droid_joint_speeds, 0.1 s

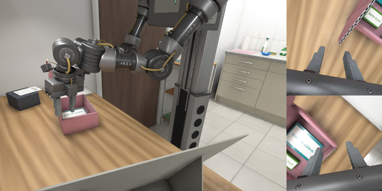R joints 20 0 -20 88 -20 -104 62, 526 -155 134, 13 -17 -98, -40 -91 10, 50. L joints 30 -7 -4 74 9 -98 -65, 616 173 164, 12 -10 -99, -89 -46 -6, 40. Torso joints 945. Base. Camera 611 764 468, -42 -82 -40, -90 43 6

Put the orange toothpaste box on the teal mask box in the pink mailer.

[-0.19, 0.01, 0.91, 0.19, -0.59, -0.12, 0.09, 0.54, 0.00, 0.00, 0.01, -0.01, 0.00, 0.01, -0.01, 0.63, 0.003, 0.000, 0.000, 0.00]
